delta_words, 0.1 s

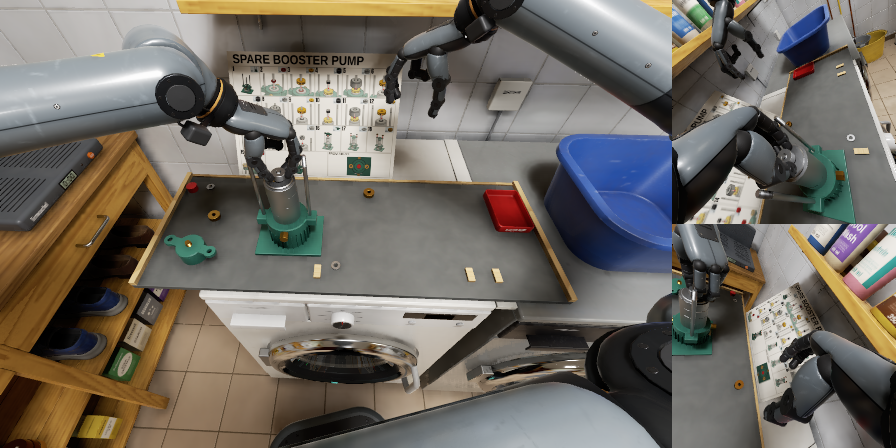R 139 270 498, 1 100 0, -74 1 68, 67, tips 16 5 124, 27 88 125, 6 89 125, -13 41 67. L -103 341 388, 0 100 -1, -87 0 -49, 16, tips 17 -30 123, 25 -62 125, 6 -63 125, -13 -42 57. Base. Head -12 52. Camera 545, 0 78 62, 100 0 0

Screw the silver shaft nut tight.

R left 1 open 1t500499500i500500500m500500500r500500500 L near 1 tipaway 0 close 15t501487496i499508498m500507497r500500500 B500500500
